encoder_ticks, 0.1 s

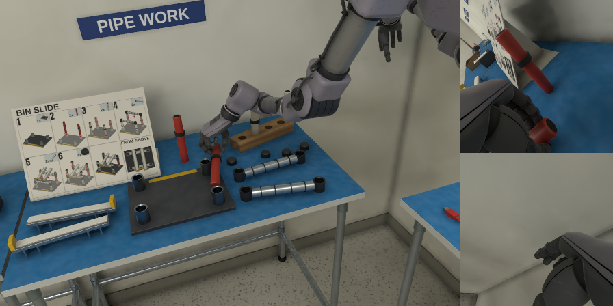R joints 26 0 90 153 85 -159, 606 -246 1099, -6 -19 -98, 86 -50 4, 96, tips 15 -12 123, 26 105 124, 5 106 125, -16 106 122, -40 102 103. L joints 22 8 50 -31 -61 82, 532 446 915, 0 0 -100, -32 -95 0, 24, tips 15 -26 124, 22 -65 126, 5 -66 125, -11 -40 63, -27 -38 56. Torso joints 680. Base. Camera -518 669 1558, 82 -21 -53, -30 -95 -9
2343,2050,3073,3786,3014,244,96,15,-12,123,26,105,124,5,106,125,-16,106,122,-40,102,103,2294,2140,2618,1698,1352,2978,24,15,-26,124,22,-65,126,5,-66,125,-11,-40,63,-27,-38,56,680,0,0,2048

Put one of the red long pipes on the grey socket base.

2342,2049,3073,3786,3013,244,96,15,-12,123,26,105,124,5,106,125,-16,106,122,-40,102,103,2243,2155,2764,1737,1268,2924,9,16,-32,123,22,-60,125,5,-64,124,-11,-41,60,-27,-38,55,680,0,0,2048
